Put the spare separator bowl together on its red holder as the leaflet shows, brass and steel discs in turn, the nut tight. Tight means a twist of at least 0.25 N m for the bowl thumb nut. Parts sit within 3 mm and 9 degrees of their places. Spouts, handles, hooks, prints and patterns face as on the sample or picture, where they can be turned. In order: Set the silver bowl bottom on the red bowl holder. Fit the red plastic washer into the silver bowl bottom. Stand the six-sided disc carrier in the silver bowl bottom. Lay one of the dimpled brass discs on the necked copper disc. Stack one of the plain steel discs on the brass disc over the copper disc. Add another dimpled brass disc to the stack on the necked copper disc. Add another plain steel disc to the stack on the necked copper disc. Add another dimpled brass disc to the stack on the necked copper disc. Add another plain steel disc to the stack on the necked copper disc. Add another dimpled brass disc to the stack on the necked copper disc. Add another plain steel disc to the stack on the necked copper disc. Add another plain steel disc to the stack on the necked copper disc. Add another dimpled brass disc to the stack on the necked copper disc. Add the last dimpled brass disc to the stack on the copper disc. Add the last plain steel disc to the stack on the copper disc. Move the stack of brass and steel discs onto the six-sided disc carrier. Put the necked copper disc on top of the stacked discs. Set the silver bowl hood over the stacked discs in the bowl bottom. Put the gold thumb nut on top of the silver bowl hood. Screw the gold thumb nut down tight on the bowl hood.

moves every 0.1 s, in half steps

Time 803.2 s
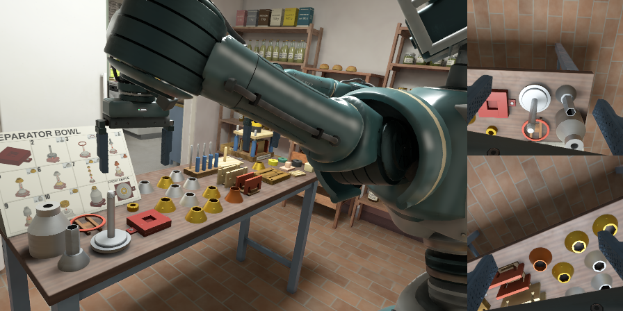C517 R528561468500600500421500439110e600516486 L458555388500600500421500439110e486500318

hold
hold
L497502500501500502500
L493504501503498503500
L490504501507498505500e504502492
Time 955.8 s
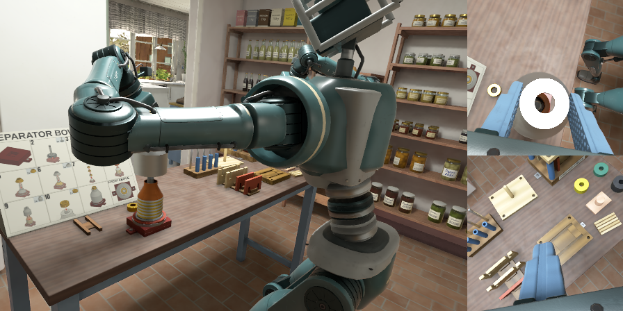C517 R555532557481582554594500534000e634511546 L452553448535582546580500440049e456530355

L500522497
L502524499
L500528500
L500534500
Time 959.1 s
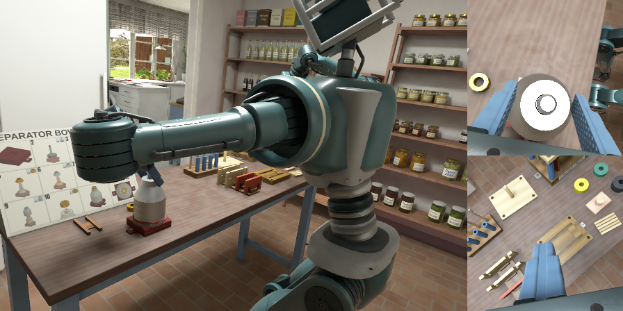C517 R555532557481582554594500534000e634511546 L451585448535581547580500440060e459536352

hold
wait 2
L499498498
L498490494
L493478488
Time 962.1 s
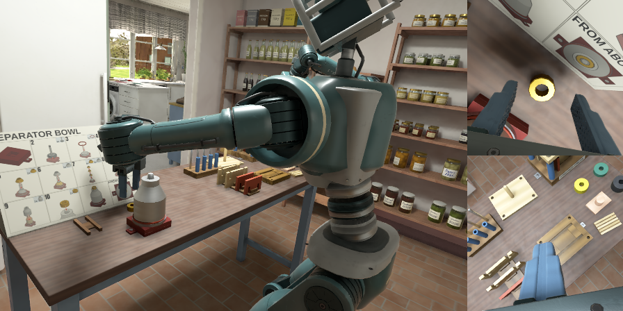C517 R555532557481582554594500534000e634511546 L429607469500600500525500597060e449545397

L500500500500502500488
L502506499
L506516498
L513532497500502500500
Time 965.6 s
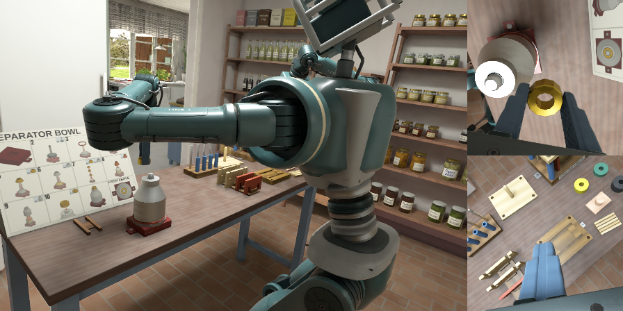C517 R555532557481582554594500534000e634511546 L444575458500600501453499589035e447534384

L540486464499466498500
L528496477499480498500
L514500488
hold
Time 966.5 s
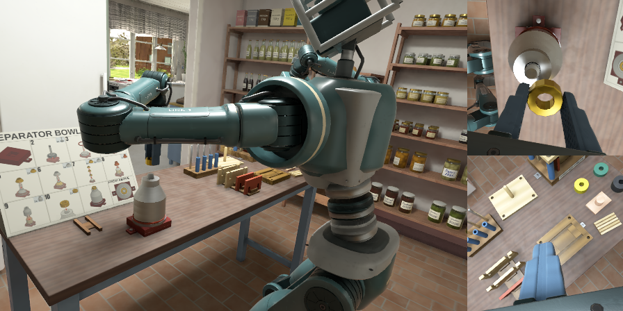C517 R555532557481582554594500534000e634511546 L450573451500600500439500579035e448533378

L503506476
L503506476
L503508482499500498500
L501512489
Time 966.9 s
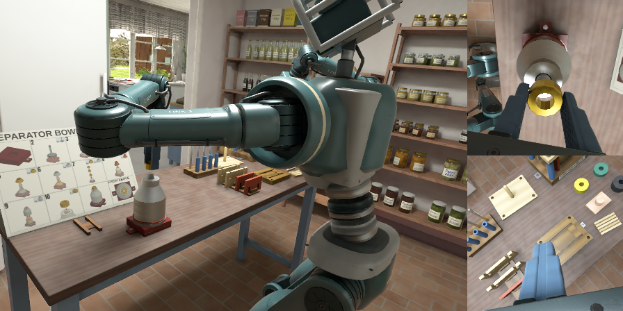C517 R555532557481582554594500534000e634511546 L451575447501600500439501579035e449534373

L500516494
L500518497
L500516500
L500516500
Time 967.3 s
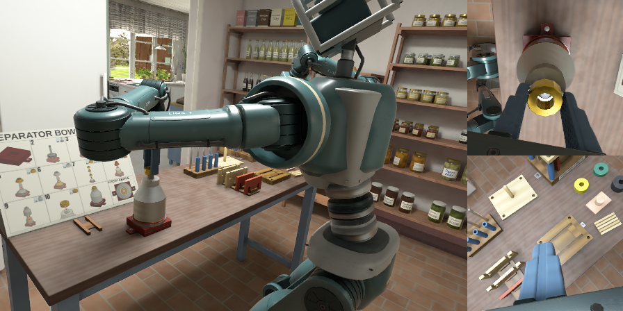C517 R555532557481582554594500534000e634511546 L451579446501600499439501579035e450535372

L500512500
L501508502
L501508502
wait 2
L501508502500544500500
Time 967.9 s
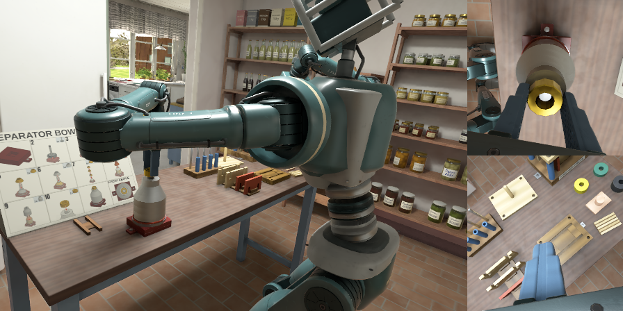C517 R555532557481582554594500534000e634511546 L451580446501600499439501579035e450535372

L501508502500590500500
L501508502500612500500
L501508502499612498500
L501508502500612497500
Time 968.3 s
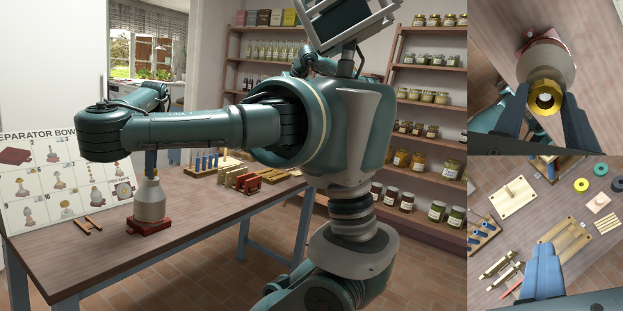C517 R555532557481582554594500534000e634511546 L451580446500600499504501600035e450536372

R498500501 L501508502500614497500e500494500
L501508502500614497500
L501508502499614496500
L501508502497612497500
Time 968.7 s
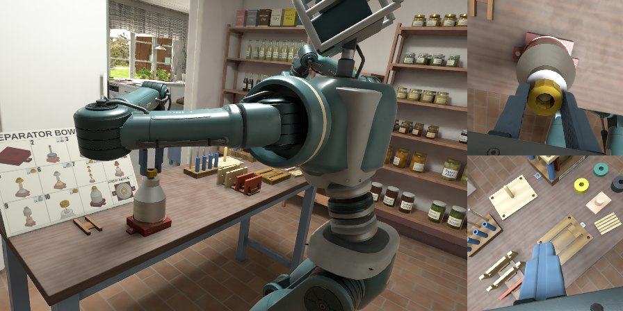C517 R555532557481582554594500534000e634511546 L451580446499600500575501566035e450535372

L501508502497612497500
L501508502499612496500
L501508502499614496500
L501508502499614496500
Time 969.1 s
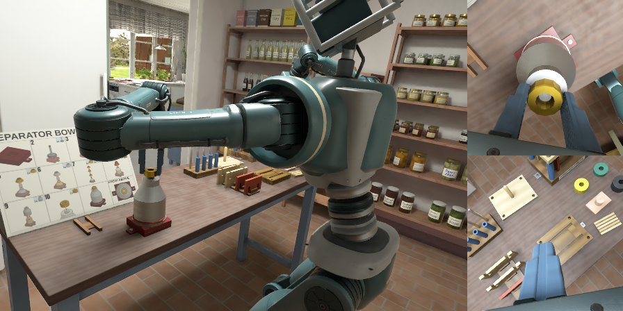C517 R555532557481582554594500534000e634511546 L451580446499600500600501492035e450535372

L501508502497612497500
L501508502497614497500e498494501
L501508502496612495500
L501508502496614495500
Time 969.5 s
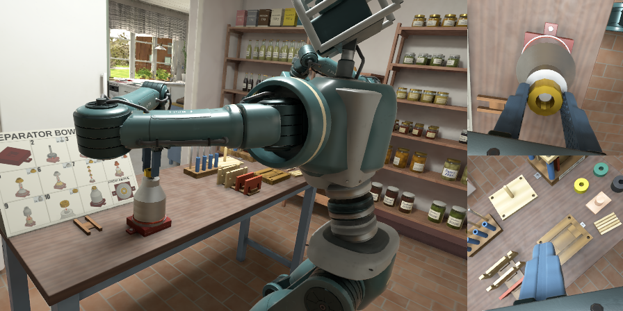C517 R555532557481582554594500534000e634511546 L451580446499600500563501423035e450534371

L501508502496612495500
L501508502497612497500
L501508502497612497500
L501508502496612495500
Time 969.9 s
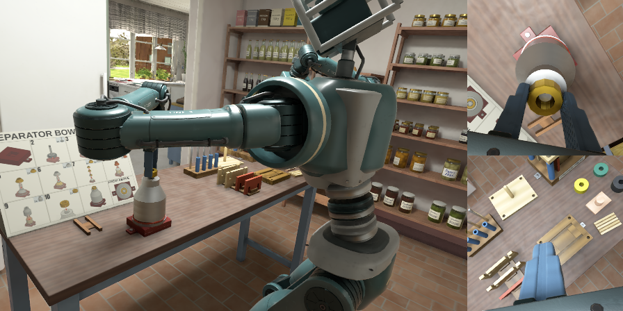C517 R555532557481582554594500534000e634511546 L451580446499600501488501401035e450534371

L501508502495614497500
L501508502496614498500e498494504
L501508502496612498500
L501508502496612498500
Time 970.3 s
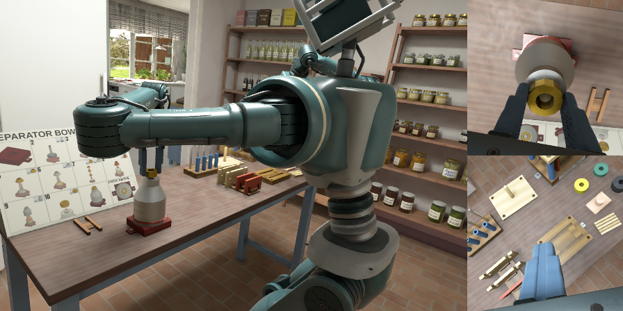C517 R555532557481582554594500534000e634511546 L451580446500600500420500439035e450533371

L501508502497606500500
L501508502499570498500
hold
hold
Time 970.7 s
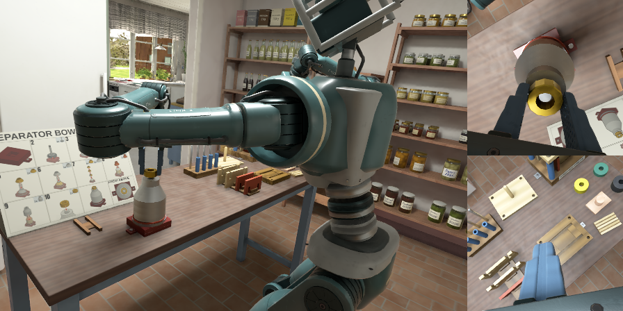C517 R555532557481582554594500534000e634511546 L451580446500600500401500485035e450533372

hold
L498500501500500500500
hold
hold
hold
L500500500
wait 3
L500500500500500500510
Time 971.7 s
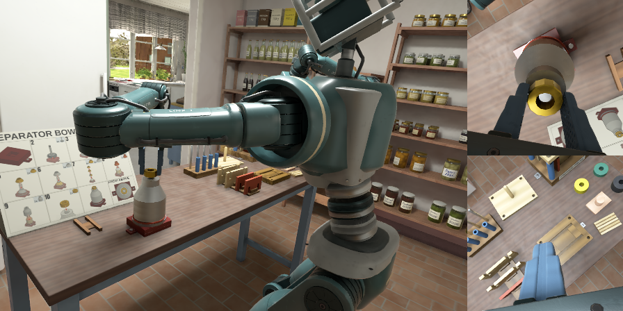C517 R555532557481582554594500534000e634511546 L451580446500600500401500486035e450533371

L500500500500500500509
hold
hold
L500502500500490500500
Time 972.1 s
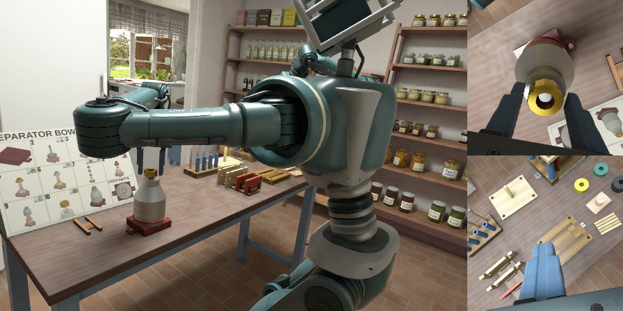C517 R555532557481582554594500534000e634511546 L451580446500600500401500486044e450533371

L500504500497448500500
L501508502498404501500
L501506502498382501500
L501502502501378502500
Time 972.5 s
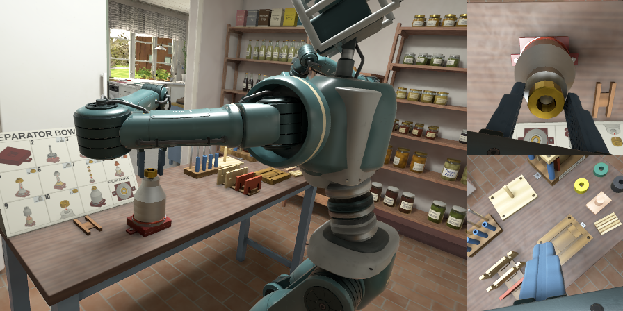C517 R555532557481582554594500534000e634511546 L451581446500600499425499434044e450534372

L500500500501378502500
L502500499501378502500e500494497
L500500500498378501500
L500500500498378501500
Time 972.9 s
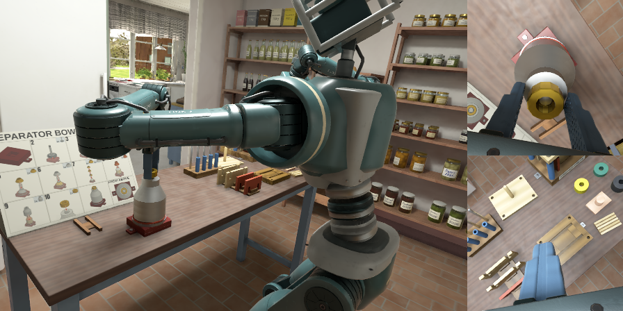C517 R555532557481582554594500534000e634511546 L451581446500600499504499400044e450534372

L500500500501378502500
L500500500501378502500
L500500500501376502500
L500500500498378501500
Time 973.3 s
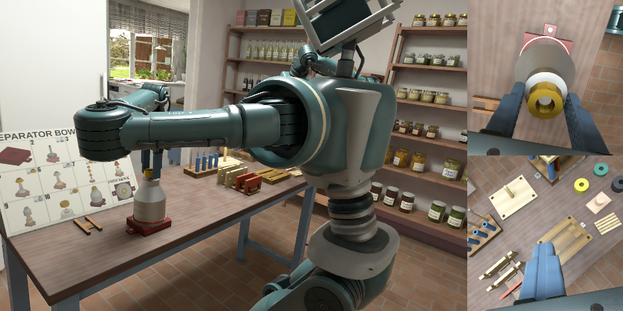C517 R555532557481582554594500534000e634511546 L451581446500600500580499440044e450535372

L500500500498378501500
L500500500500378503500
L500500500500378503500e500498497
L500500500501378502500
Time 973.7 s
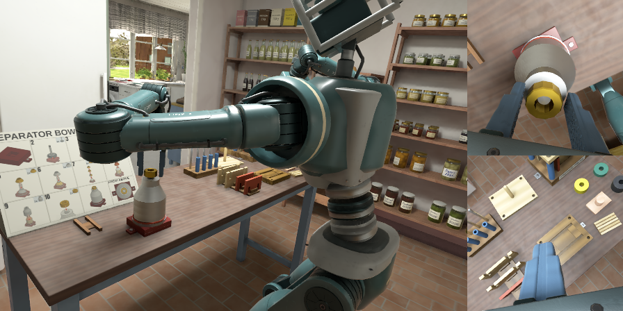C517 R555532557481582554594500534000e634511546 L451581446500600499597500523044e450536372

L500500500501376502500
L500502500500378503500
L500500500498378501500
L500500500500378500500e500498500
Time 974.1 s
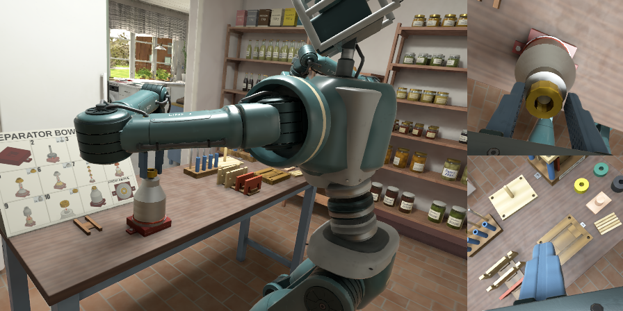C517 R555532557481582554594500534000e634511546 L451581446500600499544501590044e450536372

L500500500501376502500
L500500500500376503500
L500500500498378501500
L500500500498378501500
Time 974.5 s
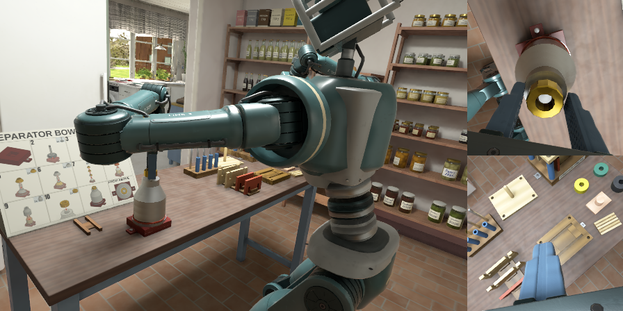C517 R555532557481582554594500534000e634511546 L451581446500600499457501590044e450537372

L500500500500378503500e499494498
L500500500501388502485
L500498500500432500500
L500500500500474500500
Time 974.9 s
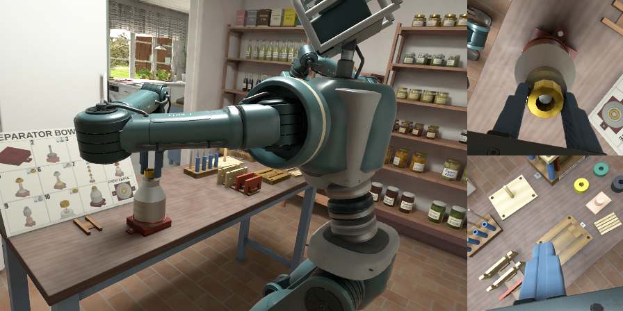C517 R555532557481582554594500534000e634511546 L451581446500600499408500539036e450536372

hold
hold
hold
hold
L500500500500508500500
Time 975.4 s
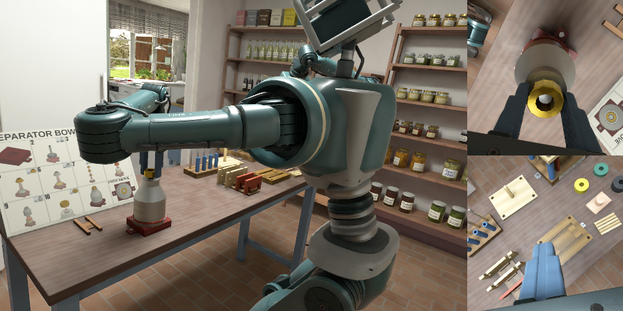C517 R555532557481582554594500534000e634511546 L451581446500600499407500538035e450536372

L500500500499546498500
L500500500499588498500
L500500500500610497500
L500500500500614497500
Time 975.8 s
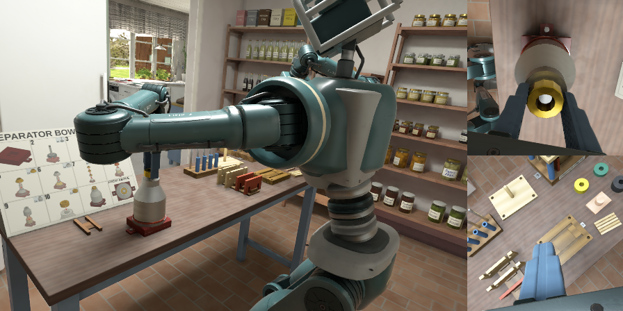C517 R555532557481582554594500534000e634511546 L451581446500600500447500585035e450536372

L500500500499614498500
L500500500499614498500
L498500501499614498500
L498500501499614498500
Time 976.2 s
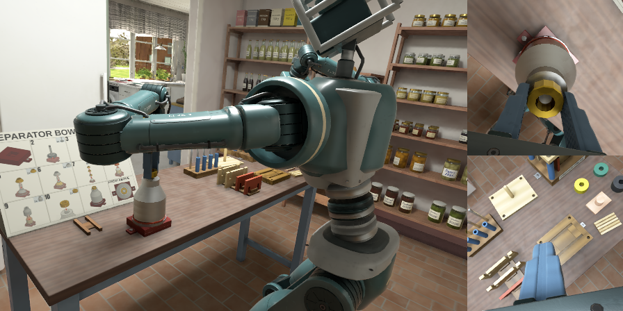C517 R555532557481582554594500534000e634511546 L451581446500600500526500597035e450536372

L498500501499614498500e500494506
L500500503499612498500
L500500503499612498500
L500500503499614498500
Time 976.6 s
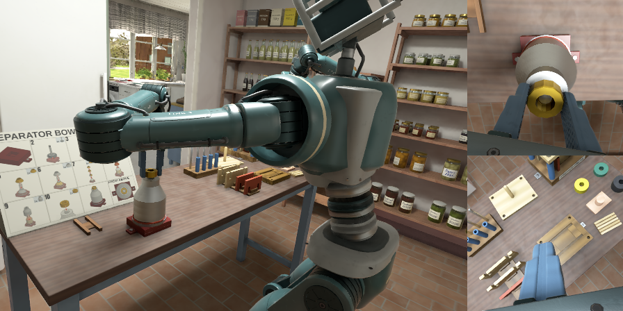C517 R555532557481582554594500534000e634511546 L451581446500600499588500547035e450536372

L500500503500616497500
L501500504500614497500
L501500504500614497500
L501500504500616497500e498492501
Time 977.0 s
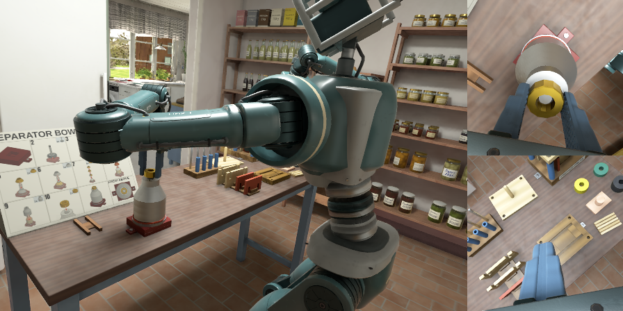C517 R555532557481582554594500534000e634511546 L450581446499600499594501467035e450536372

L503500503499616496500
L503500503499614496500
L503500503499612496500
L503500503499612496500
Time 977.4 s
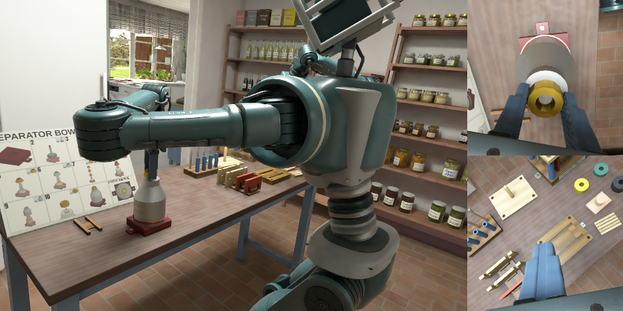C517 R555532557481582554594500534000e634511546 L450581446499600500540500409035e450535371

L503500503499616496500
L504500502497616497500
L504500502497614497500
L504500502497614497500
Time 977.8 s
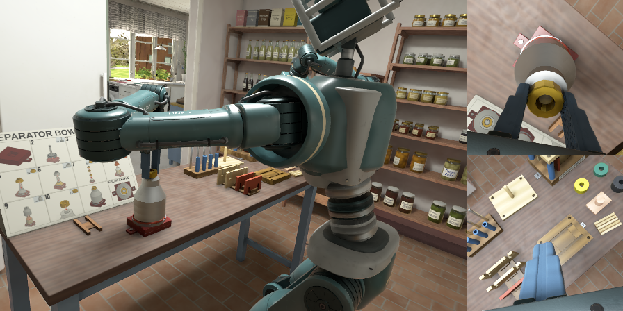C517 R555532557481582554594500534000e634511546 L450582446500600500460500408035e450535371

L503500500497614497500e498492507
L503500500499614498500
L503500500499612498500
L503500500499608498500
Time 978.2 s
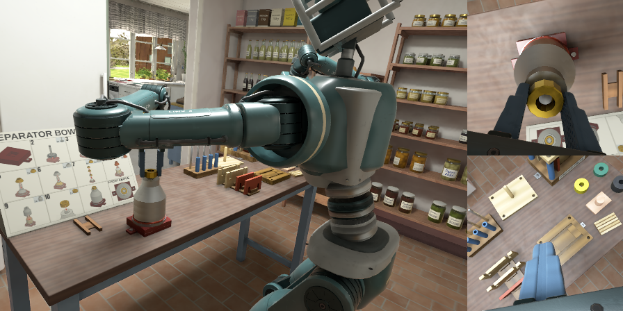C517 R555532557481582554594500534000e634511546 L450582446500600500406500467035e450534372

L503500500499570498500
hold
L502500499499504498500
hold
hold
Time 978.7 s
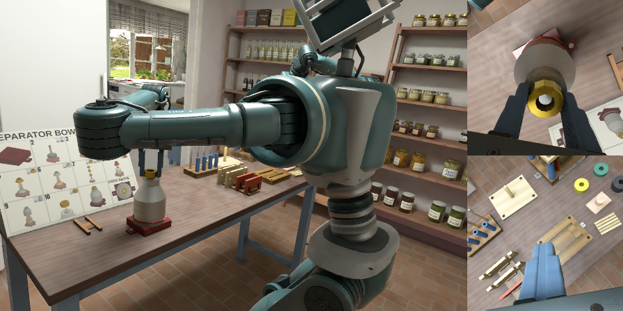C517 R555532557481582554594500534000e634511546 L451582446500600500401500487035e450534372

L502500499499500498510
L502500499499500498508
hold
hold
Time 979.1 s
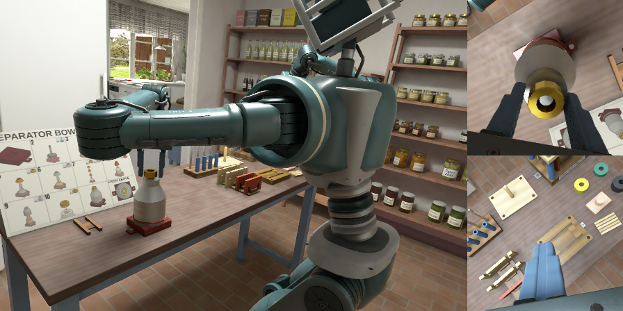C517 R555532557481582554594500534000e634511546 L451582446500600500401500487043e450534372

L498500501500492500500
L500500500500450500500
L501500502498406501500
L500500500498384501500
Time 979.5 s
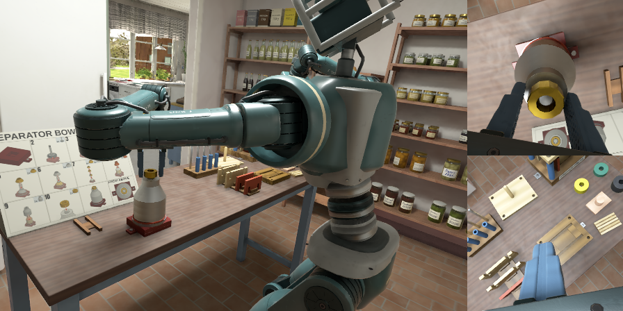C517 R555532557481582554594500534000e634511546 L451582446500600499411500455043e450535372

L500500500500378503500e500496503
L500500500500376503500
L500500500501378502500
L500500500501378502500
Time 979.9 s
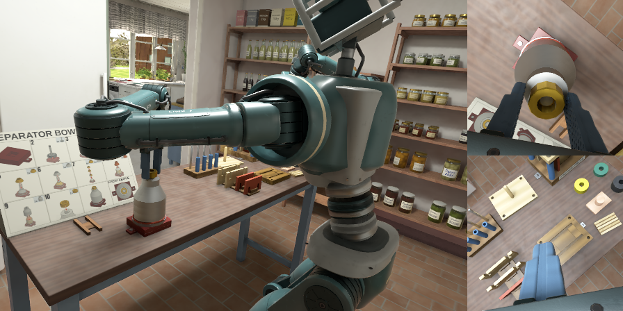C517 R555532557481582554594500534000e634511546 L451582446500600499478499402043e450535372

L500500500501376502500
L500500500498378501500
L500500500498378501500e499498498
L500500500501378502500
